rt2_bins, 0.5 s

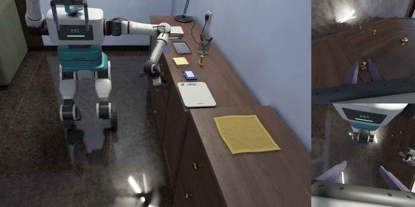R 372 26 665, 0 0 -100, 0 100 0, 128. L 259 555 224, -41 50 -77, -88 1 47, 34. Camera 1595 228 1156, -76 16 -62, 15 99 7

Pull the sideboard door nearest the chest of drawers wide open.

0 128 128 128 128 128 128 0 128 124 128 128 129 130 255
